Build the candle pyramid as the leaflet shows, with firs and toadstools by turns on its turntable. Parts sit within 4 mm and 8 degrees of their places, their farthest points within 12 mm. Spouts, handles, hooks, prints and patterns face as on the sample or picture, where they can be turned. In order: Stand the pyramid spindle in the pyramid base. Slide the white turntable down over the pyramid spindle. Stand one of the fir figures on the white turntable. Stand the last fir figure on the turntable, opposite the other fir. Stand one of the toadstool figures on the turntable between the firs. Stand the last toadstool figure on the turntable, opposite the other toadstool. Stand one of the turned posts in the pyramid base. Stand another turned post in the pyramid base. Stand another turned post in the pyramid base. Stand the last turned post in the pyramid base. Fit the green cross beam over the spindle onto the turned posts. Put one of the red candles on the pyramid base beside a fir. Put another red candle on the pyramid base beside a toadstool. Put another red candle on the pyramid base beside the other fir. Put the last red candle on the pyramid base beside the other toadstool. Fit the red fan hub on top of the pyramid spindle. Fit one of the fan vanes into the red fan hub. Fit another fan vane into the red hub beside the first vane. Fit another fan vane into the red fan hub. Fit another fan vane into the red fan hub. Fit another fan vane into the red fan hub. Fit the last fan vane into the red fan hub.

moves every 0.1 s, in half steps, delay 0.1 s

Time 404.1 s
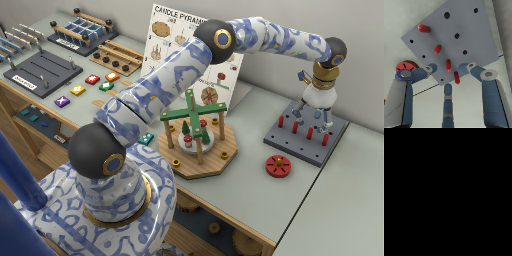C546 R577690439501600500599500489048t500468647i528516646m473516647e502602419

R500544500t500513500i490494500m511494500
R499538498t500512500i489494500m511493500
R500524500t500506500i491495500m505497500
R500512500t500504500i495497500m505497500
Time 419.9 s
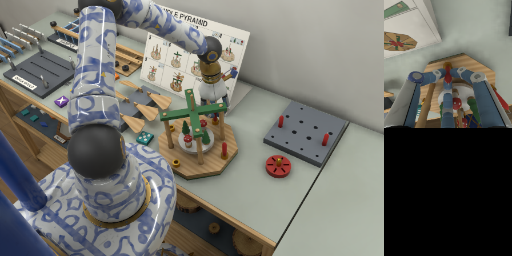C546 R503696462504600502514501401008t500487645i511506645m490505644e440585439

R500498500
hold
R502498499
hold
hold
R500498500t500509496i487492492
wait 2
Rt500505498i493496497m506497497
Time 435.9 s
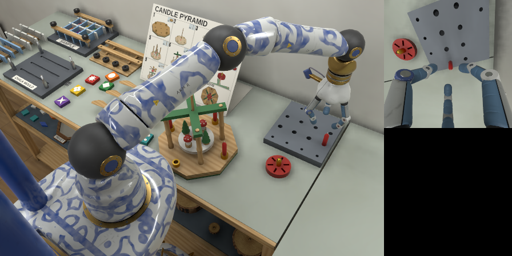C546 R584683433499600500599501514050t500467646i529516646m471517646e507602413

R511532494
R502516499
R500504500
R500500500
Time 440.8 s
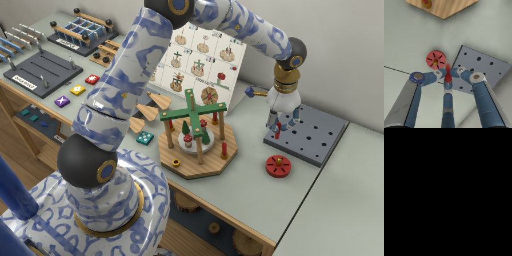C546 R546680425500600500572500570009t500488645i511506645m489506645e480574409

B486500501
hold
hold
hold
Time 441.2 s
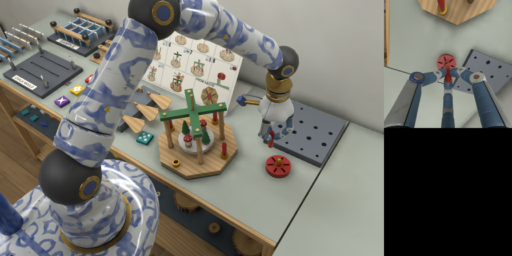C546 R542680419500600501572500570009t500488645i511506645m489506645e476574402

hold
hold
hold
R489492499500496500500
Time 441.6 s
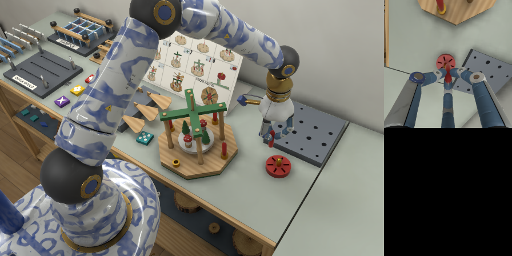C546 R542680419500600500572500570009t500488645i511506645m489506645e476574403

R475484500500492500500
R456472501500488500500
R442462502500484500500
R427452500500478500500
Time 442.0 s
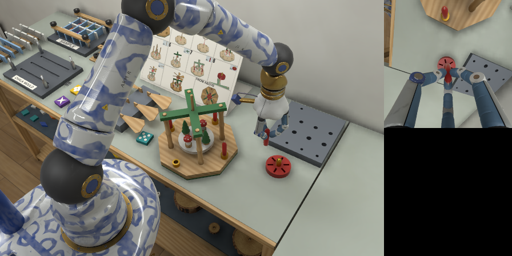C546 R537676419500600501568500574009t500488645i511506645m489506645e472569401

R416446500498476501500
R411442499498474501500
R412442501498474501500
R412444501499474503500
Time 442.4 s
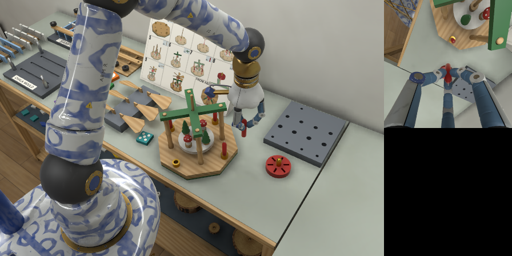C546 R519665419501600501554499584009t500488645i511506645m489506645e458556394

R410446502499474503500
R410450500498474501500
R410458500498474501500
R414476500499478503500
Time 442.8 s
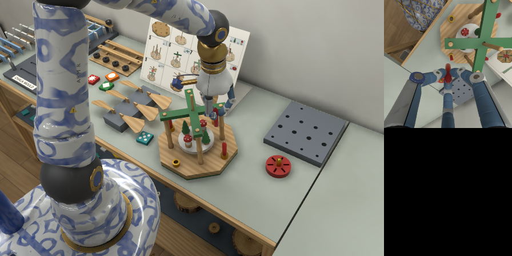C546 R502655419500600501539499592009t500488645i511506645m489506645e445546380

R420494500501480502500
R427516500500480500500
R433536501498480501500
R444562501499478503500
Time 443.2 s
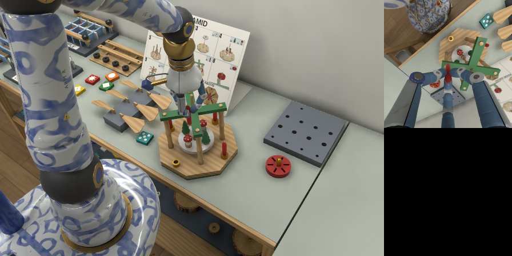C546 R482653419501600501521499598009t500488645i511506645m489506645e439542370

R456582500499476503500
R468594498500476500500
R479598498500474500500
R489590497501476502500e519534574
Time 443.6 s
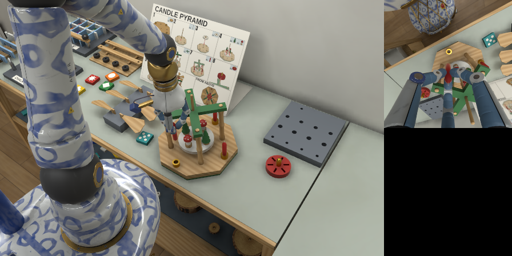C546 R472670419501600500503500600009t500488645i511506645m489506645e439545379

R495576497501482502500
R497556499502486499500
R498534501502490499500
R500516500
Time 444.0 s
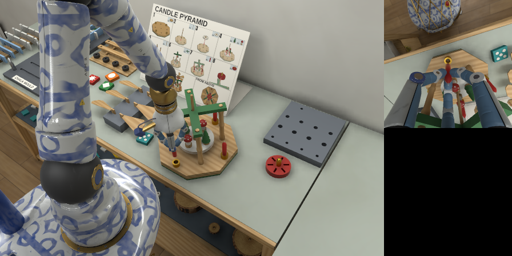C546 R470687419500600499488501599009t500488645i511506645m489506645e444552393

R500504500
hold
hold
hold
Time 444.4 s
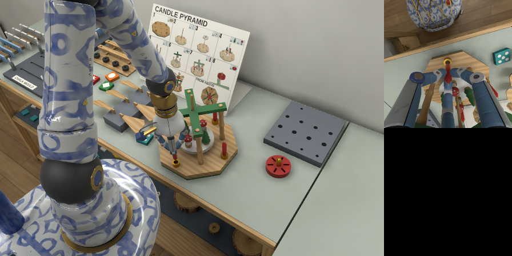C546 R470689419500600500486500599009t500488645i511506645m489506645e445553395

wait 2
R501510497501500502500
R501520496501500504500
R501520497
R500518500
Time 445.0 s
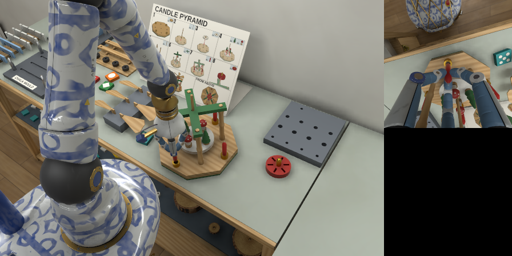C546 R470691419499600500486500599009t500488645i511506645m489506645e448554396

R498518501
R500520500
R499520498
R500520500
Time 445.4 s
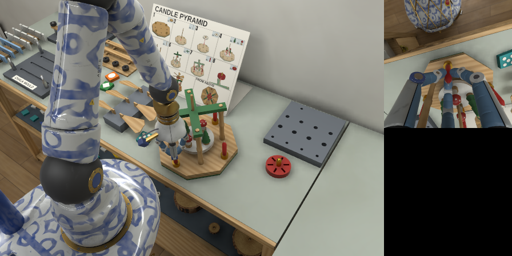C546 R470695419499600500486499599009t500488645i511506645m489506645e450557398

R500516500
hold
R497502499
R499498498
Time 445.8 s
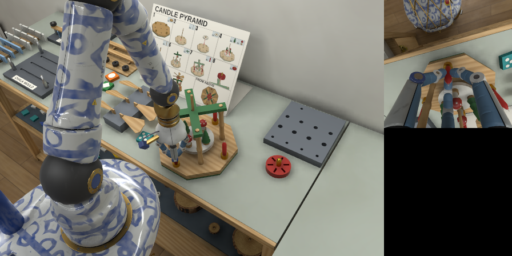C546 R470697419499600501486499599008t500488645i511506645m489506645e452558399

R499498498
hold
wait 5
Rt500505498i492496496m508496496
Rt500501500i499500500m501500500
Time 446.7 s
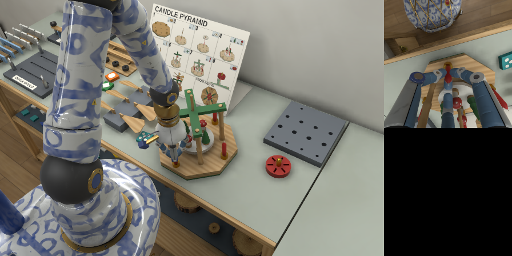C546 R470696419499600500486499599009t500488646i511506646m489506646e452558399

Rt500499500i501500500m499500500
Rt500498500i501501500m499501500
Rt500498499i502501499m498501499
Rt500497499
Rt500491500i508504500m492505500
Rt500487501i511506501m489506501
Rt500489501i510506501m490506501
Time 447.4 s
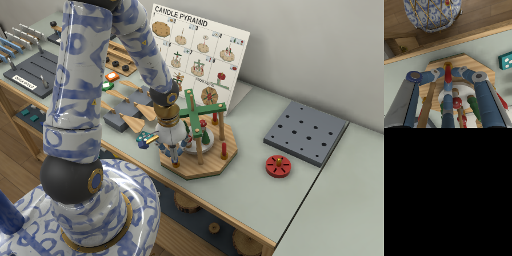C546 R470696419499600500486499599019t500482645i515508645m485509645e452558399

hold
hold
hold
R500492500
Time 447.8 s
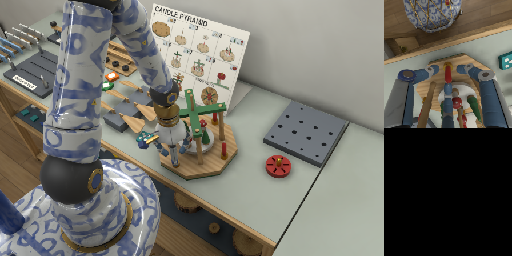C546 R470696419499600500486499599041t500472646i524514646m476514646e452558399

R500480500
R500466500
R501450502
R504432501
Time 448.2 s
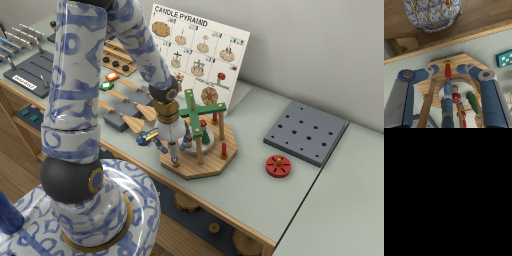C546 R470693419499600501486499599041t500471646i525514646m475514646e449555396

R509412501498504501500
R523406499498506501500
R540410500499506498500
R562426497499506498500
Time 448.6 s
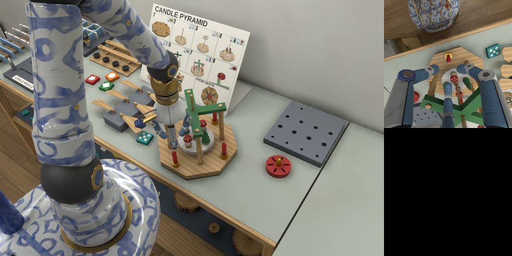C546 R472675419498600500489499599041t500471646i525514646m475514646e442547383

R578448496
R594472497498504501500
R602494497498506501500
R606510495499506498500e545528549
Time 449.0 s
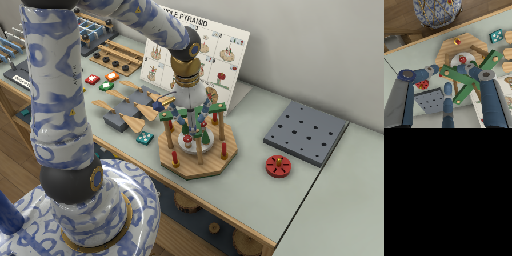C546 R489663418499600500492500600041t500471646i525514646m475515646e444546379

R608522495501506497500
R608530495501506497500
R607536493499506498500
R605538494499506498500
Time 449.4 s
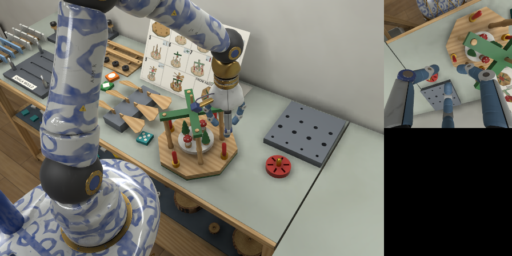C546 R512666417499600500497500600041t500471646i525514646m475515646e456553389

R604540496501506497500
R599548495501508497500
R595560495501508497500
R578570496501506497500
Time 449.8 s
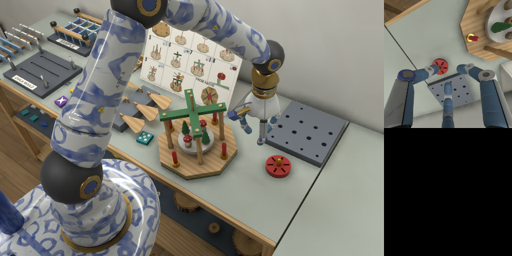C546 R534675415499600499501501600041t500471646i525514646m475515646e473565395

R556576497501504497500e552566517
R534568500501504497500e536552514
R515550500e522534510
R504530501501502497500
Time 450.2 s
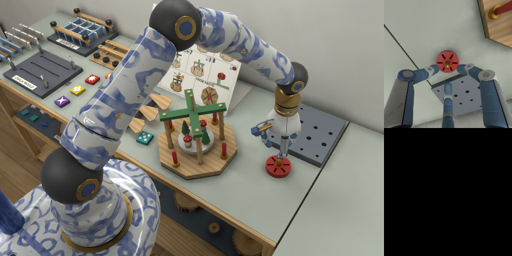C546 R548690415499600499505501600041t500471646i525514646m475515646e485579399

R500512500
hold
hold
hold
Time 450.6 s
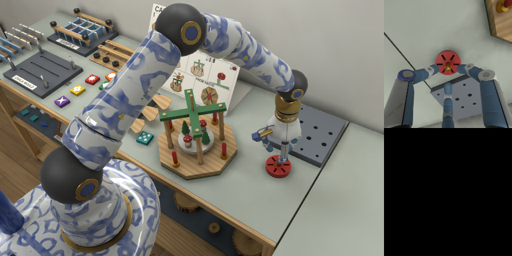C546 R548694415500600500506500600041t500471646i525514646m475515646e486582399

hold
R500500500
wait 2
R503512501t500504500i496498500m503498500
R503526501501502502500
R503540501t500504500i496498500m503498500
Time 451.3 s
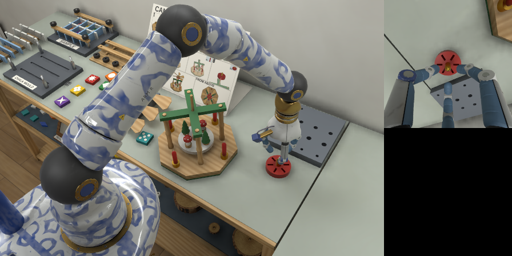C546 R548696415500600500506500600038t500473646i523513646m476514646e487582400

R503548501t500504500i496498500m503498500
R500542500t500504500i496498500m503498500
R500528500t500504500i496498500m503498500
R499512498t500504500i496497500m504498500
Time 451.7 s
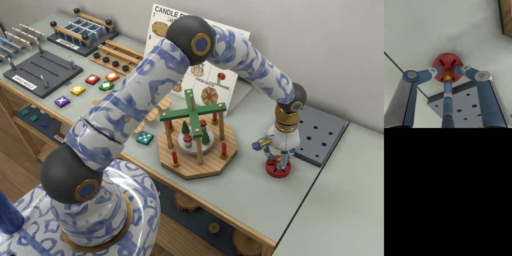C546 R549705415499600500507500600028t500478646i519511646m480512646e490588400

Rt500504500i496497500m504498500
R500500500t500504500i496497500m504498500
Rt500504500i496498500m504498500
Rt500504500i496498500m504498500
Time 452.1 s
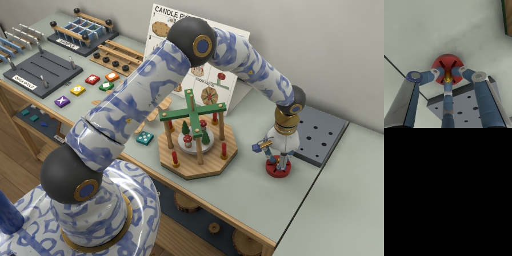C546 R549706415499600500507500600019t500483646i515508647m484510646e491589400

Rt500504500i496498500m504498500
Rt500500501i499500500m504498500
Rt500502499i496497498m503498498
Rt500507496i490494494m509494495
Rt500511494i485491491m513492492
R500498500t500509495i488494493m510494494
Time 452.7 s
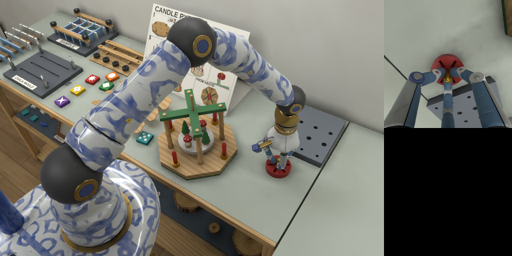C546 R549706415499600500507500600012t500486646i512507647m487507646e491589401

R500488500t500508496i489494494
R500476500500502500500
R498458501500506500500
R496442501500510500500
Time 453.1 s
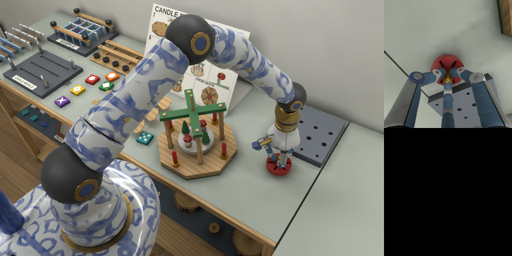C546 R549702415500600500508500600011t500487646i511507646m488507646e490588400

R489424506500514500500t500509496i488492493m512493494
R478412511500516500500t500510495i487491492m513493492e453448505
R464408518498518501500t500512494i485491490m515492491e443444506
R453410524498520501500e439444501
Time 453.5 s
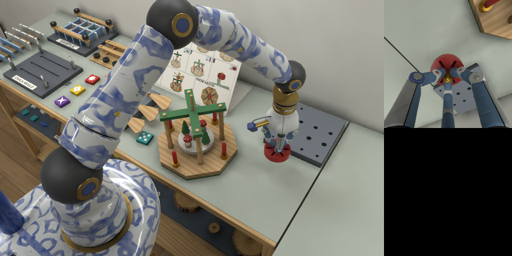C546 R545685417500600501519499598011t500487646i511506646m488507646e483578400

R445418526498522501500e435446500
R436424531498520501500i485491491
R429432535498520501500
R425438535500520500500
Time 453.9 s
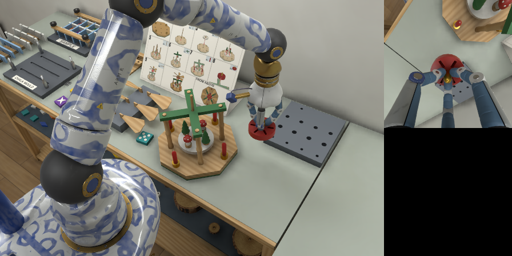C546 R532668423500600500534500594011t500487646i511506646m488507646e469566400

R421442536500520500500
R420444538499520503500
R420446538499520503500
R422448538500520500500
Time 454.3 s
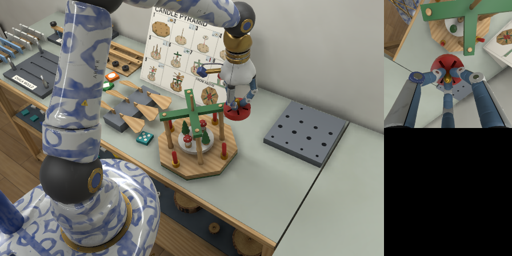C546 R515656431500600500548500588011t500487646i511506646m488507646e454557397

R427454534500518500500
R438460530499516503500
R459472522499510503500
R473482513500506500500
